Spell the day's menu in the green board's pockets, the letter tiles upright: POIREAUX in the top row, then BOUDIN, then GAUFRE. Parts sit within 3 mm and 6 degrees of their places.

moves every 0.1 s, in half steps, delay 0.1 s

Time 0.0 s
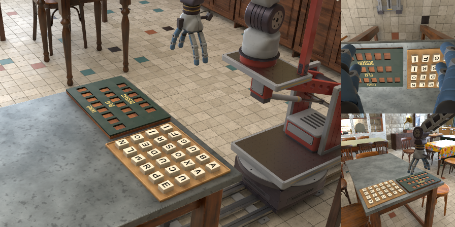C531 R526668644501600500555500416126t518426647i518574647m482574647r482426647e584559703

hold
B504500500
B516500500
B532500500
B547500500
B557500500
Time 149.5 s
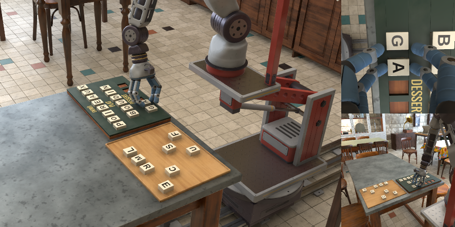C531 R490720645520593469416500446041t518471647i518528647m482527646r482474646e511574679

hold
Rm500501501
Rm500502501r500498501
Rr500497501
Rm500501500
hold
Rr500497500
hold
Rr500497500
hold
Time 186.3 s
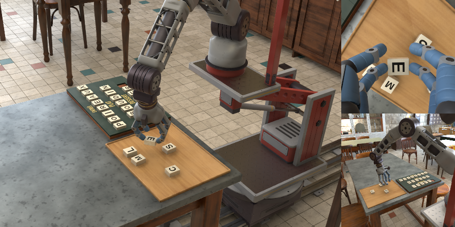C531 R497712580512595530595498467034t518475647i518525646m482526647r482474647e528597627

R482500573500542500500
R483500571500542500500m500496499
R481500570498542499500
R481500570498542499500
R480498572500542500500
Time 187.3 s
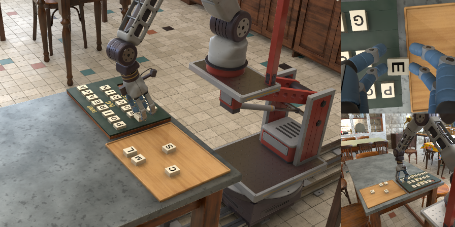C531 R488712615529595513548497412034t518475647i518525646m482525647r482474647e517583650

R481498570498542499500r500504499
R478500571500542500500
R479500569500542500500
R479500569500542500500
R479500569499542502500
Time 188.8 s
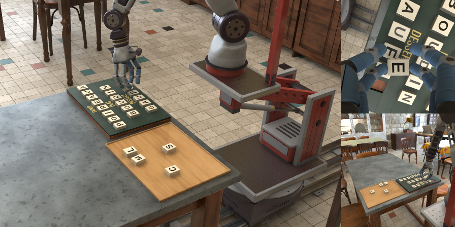C531 R472712667522595479443495418034t518475647i518525646m482525646r482475646e509573689

R477508570499542502500r500504500
R479512567501540503500
R482522550502534501500
R489526531502528501500r500505499
R496520511500516500500r500505499
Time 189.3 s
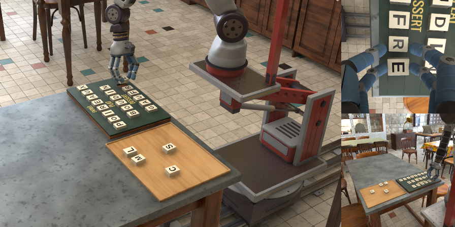C531 R467715682513595473419494442034t518475647i518525646m482525647r482474647e508573700

Rm500495499
hold
R500500500
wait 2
R498504499
R497508501
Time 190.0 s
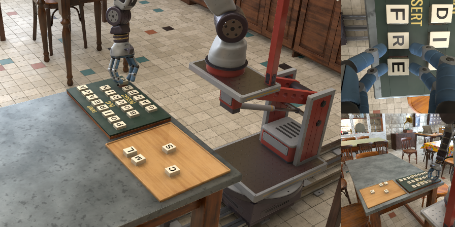C531 R466717683511595472416494446034t518475647i518525646m482525647r482475647e506574701

R498512499
R501510498499498497500
R500512500496498488500
R495510504492500481500
R495508504495500485500
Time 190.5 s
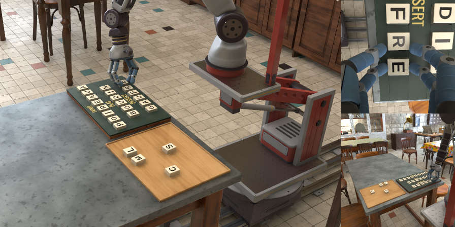C531 R466719683516594470417497445034t518475647i518525646m482525647r482475647e503577701

hold
R500502500
hold
hold
Rt500496500i500503500m500499499r500501499
Ri500504500m500500499r500500499
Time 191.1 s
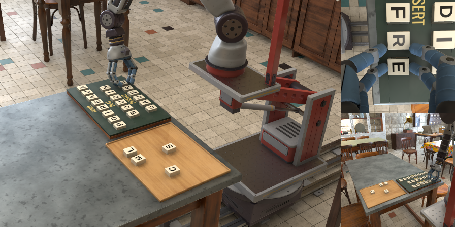C531 R466720683520593469417500445034t518475647i518525646m482525647r482475646e500579702

Rm500500499r500499499
Rm500501500r500499500
R500500500r500498500
Rm500501500r500498501
Rm500501500r500498501
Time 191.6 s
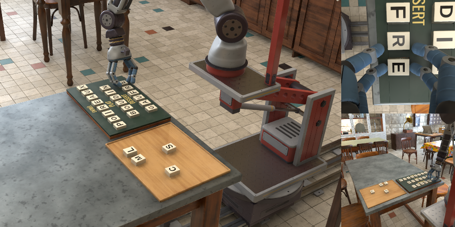C531 R466720683520593469417500445042t518471647i518529646m482527646r482473646e500579703

Rm500502500r500498501
hold
Rr500497501
hold
hold
Rr500497501
hold
Rr500496500
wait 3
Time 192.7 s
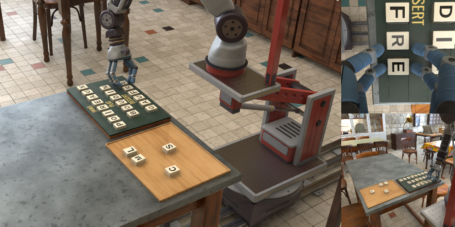C531 R466720683520593469417500445042t518471647i518529646m482529646r482470646e500579702

R500486500r500498501
R500466500
R500438500r500501500
R500416500r500502500
R500404500
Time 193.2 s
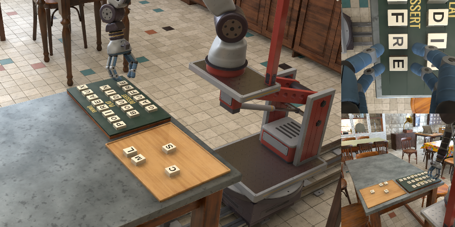C531 R466711683520593469417500445042t518471647i518529646m482529646r482469647e504576702

R500404500r500502500
R500420500
R500442500
R500470500
hold
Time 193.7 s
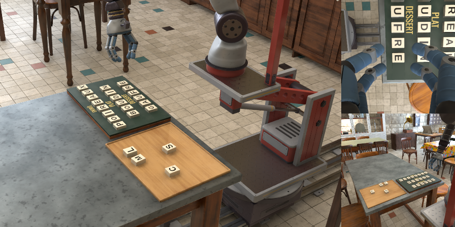C531 R466692683520593469417500445042t518471647i518529646m482529646r482471647e519566702

hold
R500500500
hold
hold
hold
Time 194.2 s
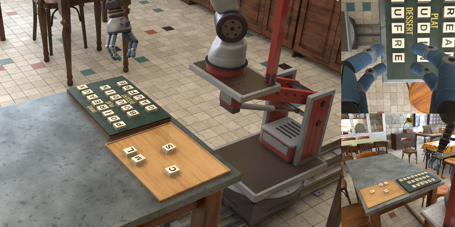C531 R466691683520593469417500445042t518471647i518529646m482529646r482471647e520566702

hold
hold
hold
hold
hold
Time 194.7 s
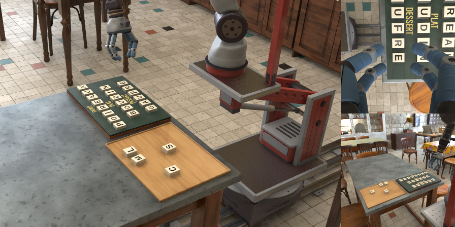C531 R466691683520593469417500445042t518471647i518529646m482529646r482471647e520566702

done
